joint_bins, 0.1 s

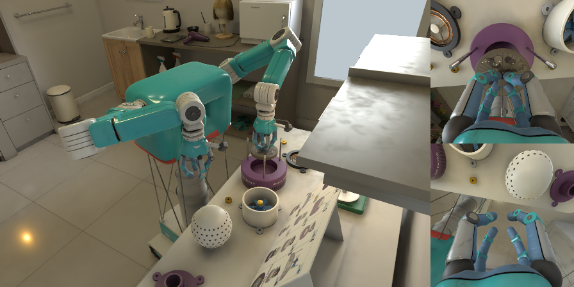R joints 100 78 -71 114 -67 96 -7, 401 -276 216, 0 0 -100, -38 -92 0, 28, tips 0 -21 123, 20 0 123, 0 21 123, -21 0 123. L joints 124 36 -102 96 -57 69 36, 423 35 148, 0 -1 -100, 79 -61 1, 9, tips 0 12 122, 11 0 122, 0 -10 122, -11 0 122. Torso joints 345. Base. Camera 961 -734 783, -60 58 -55, 72 69 -6

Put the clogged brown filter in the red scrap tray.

128 128 128 128 128 128 128 57 128 128 128 128 128 128 128 128 128 128 128 128 130 134 130 125 131 136 122 0 128 128 128 128 128 128 128 128 128 128 128 128 128 128 128 128
